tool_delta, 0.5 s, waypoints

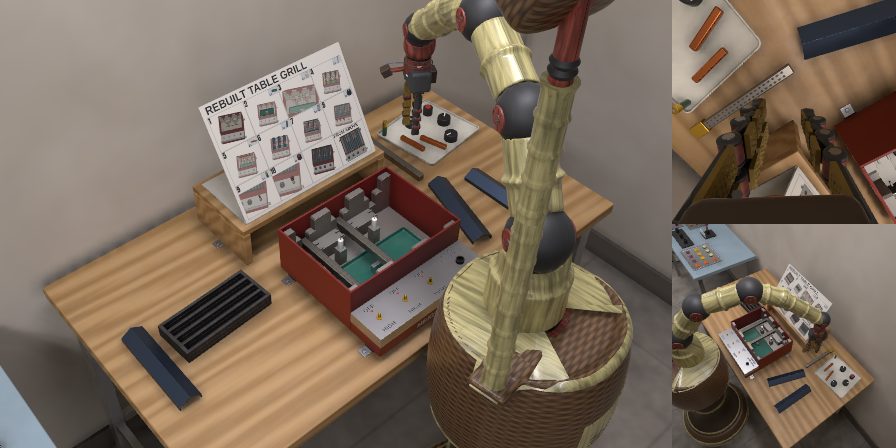R 196 1310 1704, 0 100 -1, 17 -1 -99, 35. Base. Camera 1503, 0 70 71, 100 0 0

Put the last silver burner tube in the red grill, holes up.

R499435575501500579500
